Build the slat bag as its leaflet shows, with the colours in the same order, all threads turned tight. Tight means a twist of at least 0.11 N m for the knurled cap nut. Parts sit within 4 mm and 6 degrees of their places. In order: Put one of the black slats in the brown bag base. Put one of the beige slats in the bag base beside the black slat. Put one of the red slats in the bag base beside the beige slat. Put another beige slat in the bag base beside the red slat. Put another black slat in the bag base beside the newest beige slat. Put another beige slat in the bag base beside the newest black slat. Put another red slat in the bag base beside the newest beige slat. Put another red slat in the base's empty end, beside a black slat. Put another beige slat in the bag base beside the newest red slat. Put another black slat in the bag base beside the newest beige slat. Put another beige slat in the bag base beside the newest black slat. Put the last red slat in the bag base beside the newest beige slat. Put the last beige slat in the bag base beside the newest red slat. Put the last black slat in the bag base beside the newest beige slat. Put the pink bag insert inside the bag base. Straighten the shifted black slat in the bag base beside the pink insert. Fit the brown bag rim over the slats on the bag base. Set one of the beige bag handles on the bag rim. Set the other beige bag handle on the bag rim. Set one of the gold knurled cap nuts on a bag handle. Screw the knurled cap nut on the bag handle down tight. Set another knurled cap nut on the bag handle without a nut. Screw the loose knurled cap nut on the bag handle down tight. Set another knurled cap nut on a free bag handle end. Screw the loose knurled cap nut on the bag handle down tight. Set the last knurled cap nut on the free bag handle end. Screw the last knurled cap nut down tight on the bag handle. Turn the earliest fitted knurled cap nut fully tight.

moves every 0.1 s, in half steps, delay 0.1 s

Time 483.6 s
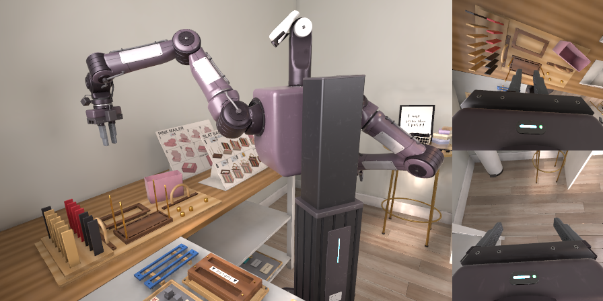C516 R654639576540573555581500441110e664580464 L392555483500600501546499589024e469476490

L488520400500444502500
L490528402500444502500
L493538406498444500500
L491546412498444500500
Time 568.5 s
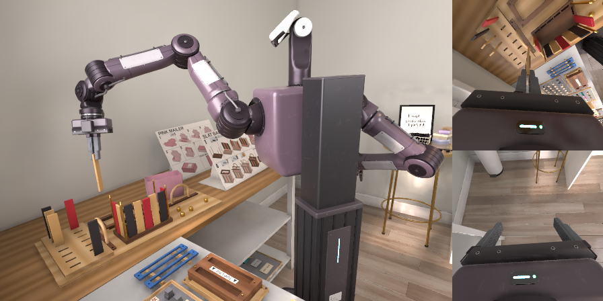C516 R654639576540573555581500441110e664580464 L393560460501597478599501511005e469478494

L601492576500446498500e584464497
L601502574500448498500
L595510573500450500500
L578526559500456500500
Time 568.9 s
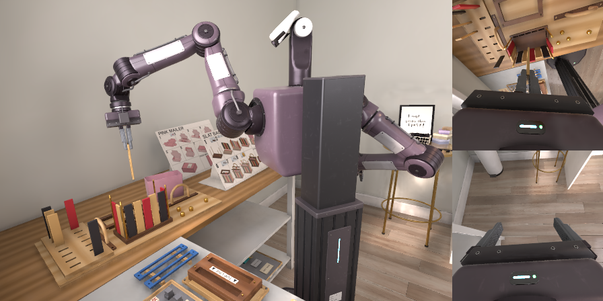C516 R654639576540573555581500441110e664580464 L415558477511597480587500549005e488470494

L560544544502464498500
L535564527502476498500
L514580511502488500500
L504600504e457524530
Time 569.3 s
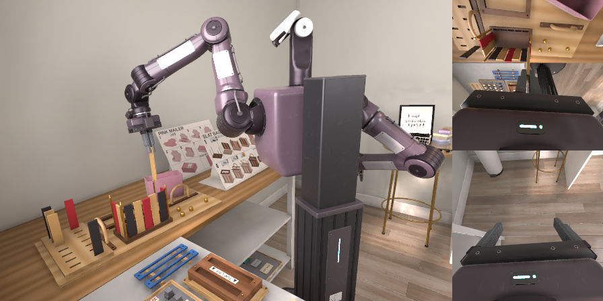C516 R654639576540573555581500441110e664580464 L428567487516597484570500571005e493468493

L500610500e445532532
L500600496
L500582496
L502556498
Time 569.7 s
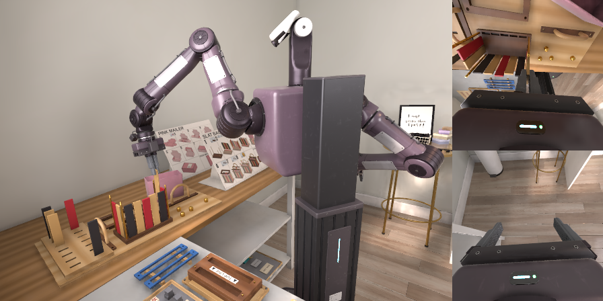C516 R654639576540573555581500441110e664580464 L429590488516597485569500572005e483475500

L502532498
L502516500
L500508500
hold
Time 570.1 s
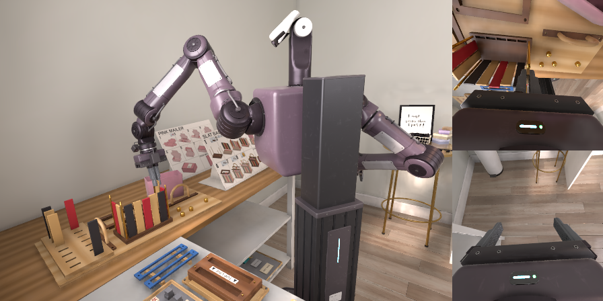C516 R654639576540573555581500441110e664580464 L429599488516598485569500572005e478479503

L500498498
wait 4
L500500498
L498500498
hold
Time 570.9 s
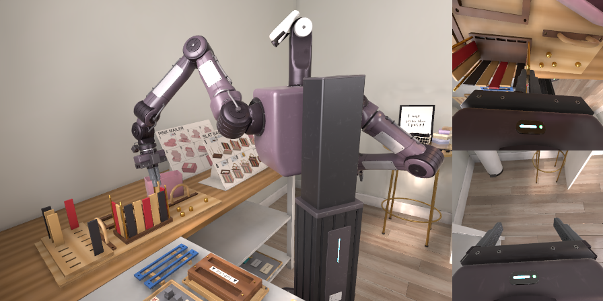C516 R654639576540573555581500441110e664580464 L429599488516598485569500572005e477479503

hold
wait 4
L502504498
L504510498
L504512498
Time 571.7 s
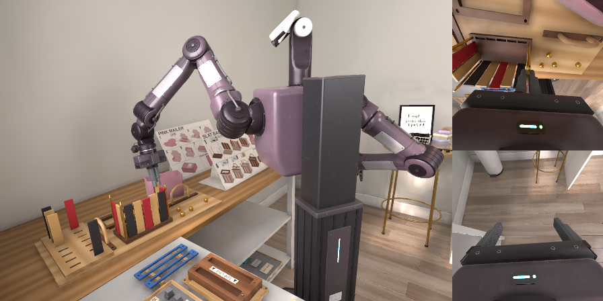C516 R654639576540573555581500441110e664580464 L428600488516598485569500572005e477480503

L502512498
L500512498
L500512498
L500512498
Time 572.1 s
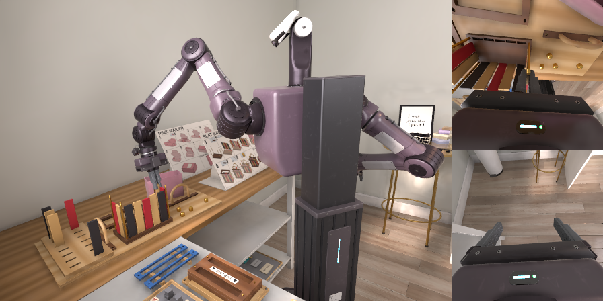C516 R654639576540573555581500441110e664580464 L429603488516598485569500572005e476481504

L502512498
L502508498
hold
hold
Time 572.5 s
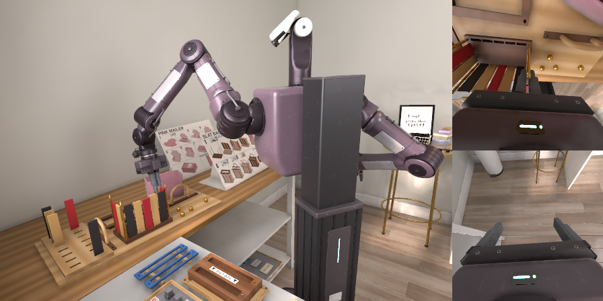C516 R654639576540573555581500441110e664580464 L429605488516598485569500572005e474482505

L500500498
hold
hold
hold
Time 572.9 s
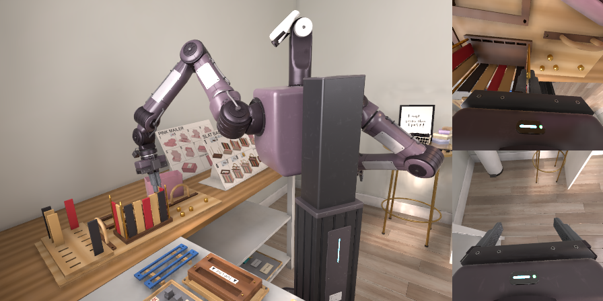C516 R654639576540573555581500441110e664580464 L429605488516598485569500572005e474482505

hold
hold
hold
hold
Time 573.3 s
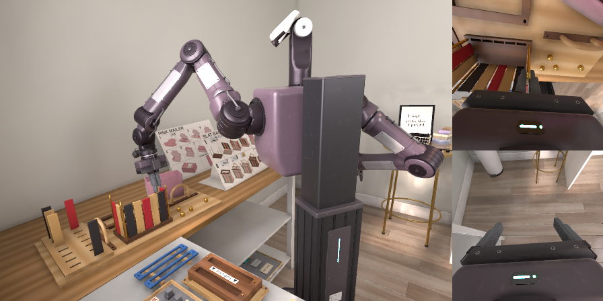C516 R654639576540573555581500441110e664580464 L429605488516598485569500572005e474482505

L500500498500500500510
L500500498500500500507
hold
hold
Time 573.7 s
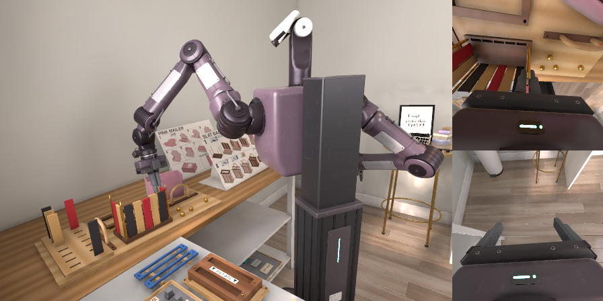C516 R654639576540573555581500441110e664580464 L429605488516598485569500572005e474482505

hold
hold
L502494498
L502482498
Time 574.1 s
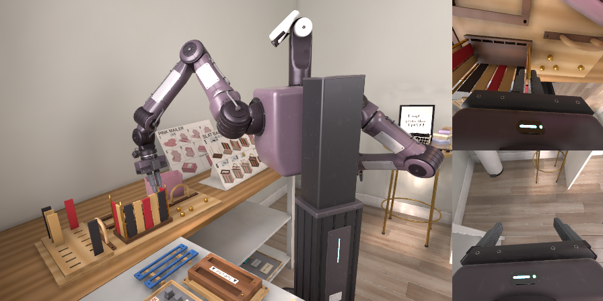C516 R654639576540573555581500441110e664580464 L429605488516598485569500572012e474483505

L502470498500500500512
L502456498
L498448492500496502500
L487456476502484504500
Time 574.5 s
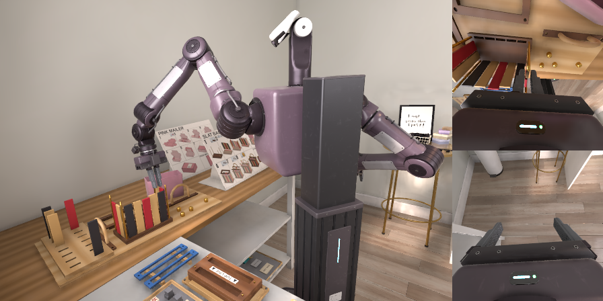C516 R654639576540573555581500441110e664580464 L429599488516598485569500572012e478479504

L477468461506472506500
L466480445508458510500
L460486435506450512500
L458492434507446514500e470486447
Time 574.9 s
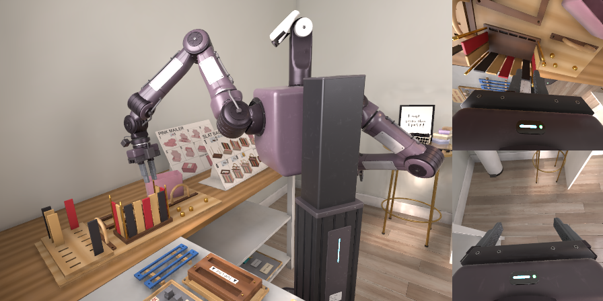C516 R654639576540573555581500441110e664580464 L424591480513599491553500585024e477475496

L458494434505446516500e472488447
L460496433503446516500
L460496433503448516500
L457498432501448516500e475506477
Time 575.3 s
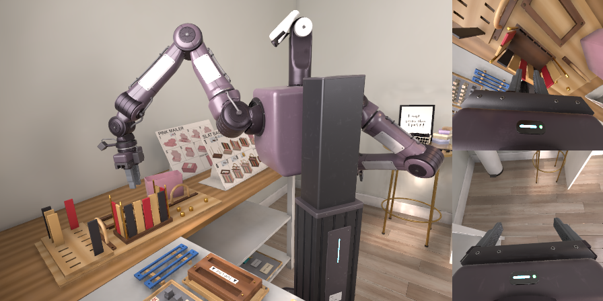C516 R654639576540573555581500441110e664580464 L415590466505600499515500599024e471472485

L457500432499448516500e474512489
L459500429497446514500
L459502429495446514500
L459504427495448514500e470520495
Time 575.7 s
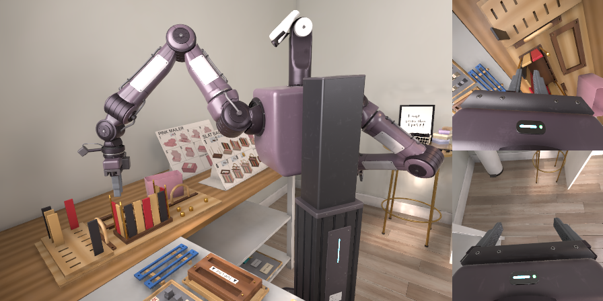C516 R654639576540573555581500441110e664580464 L406590453495600499479500598024e465474480

L461506427493448514500
L463512431491450514500
L468518437490456512500
L478522455494470506500
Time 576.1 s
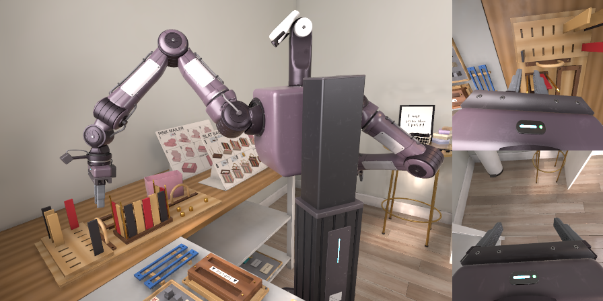C516 R654639576540573555581500441110e664580464 L396592435486598489439500579024e459478478

L489522474498486502500
L498514490
L500506498
L502502500
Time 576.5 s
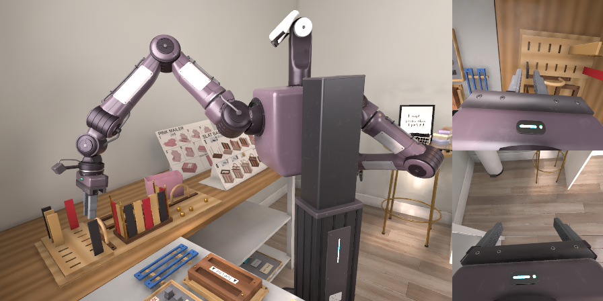C516 R654639576540573555581500441110e664580464 L392597429485598484428500569024e454481475

hold
hold
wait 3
L504498500
hold
